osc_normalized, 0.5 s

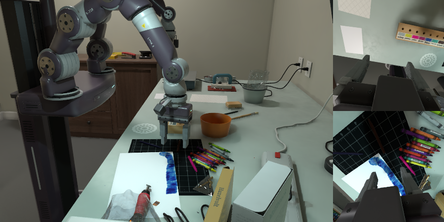R 460 -276 67, -1 0 -100, 98 -22 -1, 60. L 377 230 217, 0 0 -100, 0 -100 0, 94. Base. Camera 539 -1031 442, -13 93 -34, 99 13 -1

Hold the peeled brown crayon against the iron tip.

[0.027, 0.130, -0.002, -0.010, -0.004, 0.346, -0.28, 0.000, 0.000, 0.000, 0.000, 0.000, 0.000, -1.00, 0.000, 0.000, 0.000]
